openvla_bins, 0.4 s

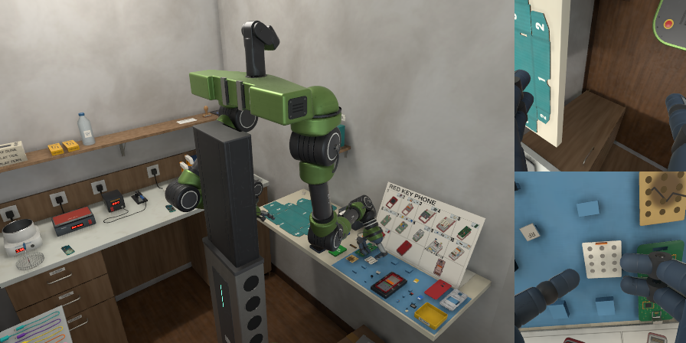R 501 372 1537, 7 92 38, -54 -28 79, 35, tips 0 -27 130, 12 25 131, -12 25 131. L 18 267 1649, 39 67 63, -64 69 -34, 126, tips 0 75 145, 12 -74 147, -12 -74 147. Base. Camera 1931, -6 -91 -41

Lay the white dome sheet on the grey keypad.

128 130 130 128 129 128 70 128 128 128 128 128 128 128 128 128 128 128 128 128 128 128 255 128 128 128 128 128 128 128 128 128 128 128 128
